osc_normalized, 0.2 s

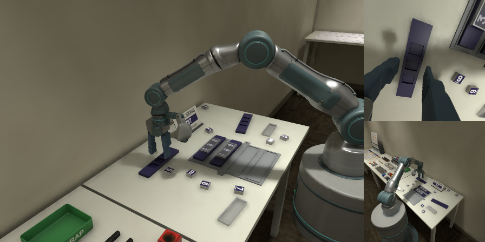R 616 288 50, -12 -2 -99, -99 -9 12, 56. Base. Camera -32 1035 678, 54 -72 -44, -80 -60 -1

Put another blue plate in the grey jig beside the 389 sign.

[0.013, 0.016, -0.053, 0.004, 0.008, 0.015, -0.24, 0.000, 0.000, 0.000]
